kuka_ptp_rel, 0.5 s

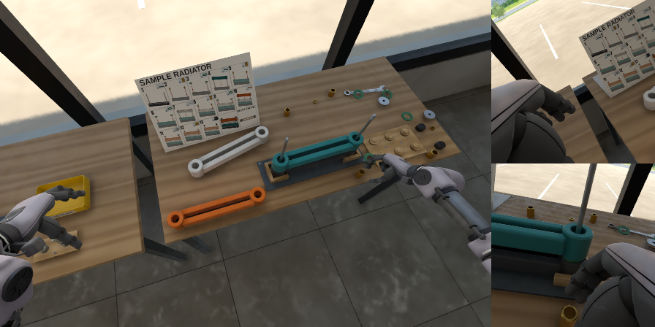R joints -14 54 82 81 -33 0, 414 -550 87, 11 39 -91, 97 -26 0, 40, tips 15 19 124, 23 74 125, 5 74 126, -11 40 66, -27 37 60. L joints 6 36 136 38 -93 33, 450 311 336, 0 -20 -98, -100 0 0, 96, tips 15 12 123, 26 -105 124, 5 -106 125, -16 -106 122, -40 -102 103. Torso joints 602. Base. Head -17 64. Camera 219 -18 874, 42 -13 -90, -30 -96 0

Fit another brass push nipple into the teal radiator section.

R: PTP_REL {A1 5.35, A2 -3.46, A3 -5.20, A4 -0.55, A5 -3.15, A6 -4.33}
R: GRIP(40.1)
L: PTP_REL {A1 0.14, A2 0.08, A3 -0.11, A4 0.08, A5 0.02, A6 -0.03}
